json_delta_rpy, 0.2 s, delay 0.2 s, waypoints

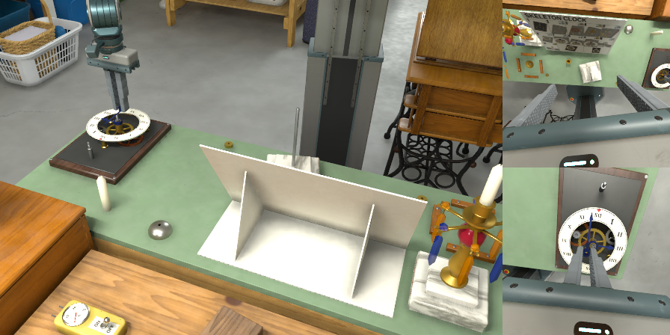R 313 -603 117, 0 0 -100, -21 -98 0, 14. L 513 -99 534, 0 0 -100, 0 -100 0, 128. Base. Camera 1381 -69 788, -78 -12 -61, -17 99 1

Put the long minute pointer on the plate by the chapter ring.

{"right": {"position": {"x": 1.9, "y": -16.7, "z": -5.4}, "rotation": {"roll": -0.3, "pitch": 0.1, "yaw": -0.4}, "grip": 0.00}, "left": {"position": {"x": 0.0, "y": 0.5, "z": 0.0}}, "base": {"forward": -0.5, "left": 0.1, "turn_left": 0.0}}
